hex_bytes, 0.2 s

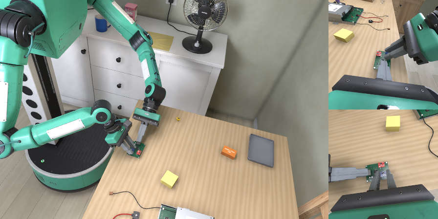R -40 842 581, 54 82 -18, -31 0 -95, 19. L -9 832 628, -25 58 -77, -95 1 31, 0. Base. Camera 868, 8 71 70, 99 -11 0

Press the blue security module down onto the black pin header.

8138027DB800800800FFF800800800800800800FF1800800800
